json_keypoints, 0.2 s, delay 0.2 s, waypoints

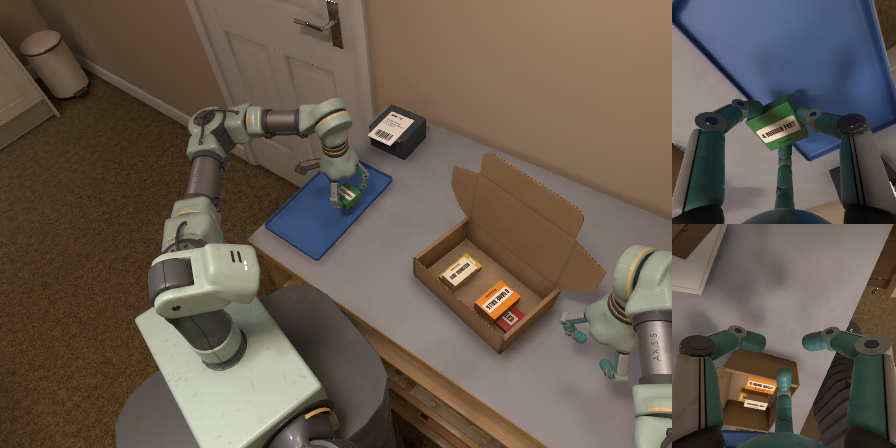R 532 -311 136, 0 0 -100, -99 16 0, 44, tips 0 -30 132, 26 15 133, -26 15 133. L 449 326 74, 0 0 -100, -12 99 0, 49, tips 0 25 145, 32 -17 147, -32 -17 147. Base. Camera 62 -367 978, 27 55 -79, 79 -59 -14
{"right": {"points": [531.8, -310.5, 256.2, 563.5, -316.2, 136.2, 500.0, -305.9, 136.1], "thumb": [0.0, -30.1, 132.4], "index": [26.1, 15.2, 132.9], "middle": [-26.2, 15.1, 132.7]}, "left": {"points": [449.0, 325.5, 194.3, 444.5, 360.0, 74.4, 453.0, 291.7, 74.2], "thumb": [0.0, 24.9, 145.5], "index": [31.6, -17.2, 146.9], "middle": [-32.3, -16.8, 146.8]}, "base": [0.0, 0.0, 0.000]}

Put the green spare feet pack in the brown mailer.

{"right": {"points": [531.7, -310.3, 256.2, 563.8, -316.4, 136.2, 499.4, -305.4, 136.2], "thumb": [0.0, -30.5, 132.9], "index": [26.3, 15.4, 132.8], "middle": [-26.1, 15.0, 132.7]}, "left": {"points": [459.6, 268.0, 224.2, 456.0, 295.2, 104.3, 462.7, 241.4, 104.2], "thumb": [0.0, 19.1, 143.7], "index": [12.1, -12.7, 140.9], "middle": [-12.8, -12.3, 141.2]}, "base": [-0.1, -0.1, -0.001]}
